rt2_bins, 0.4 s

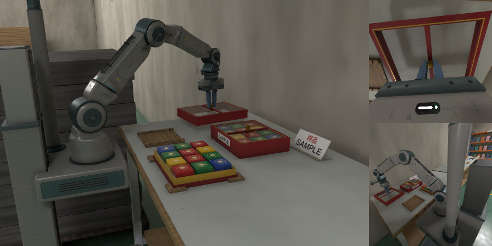R 623 213 93, 1 0 -100, 99 11 1, 15. Base. Camera 21 -1240 453, 29 92 -27, 95 -31 -3

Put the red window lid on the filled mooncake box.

0 95 70 153 127 129 175 254 128 128 128
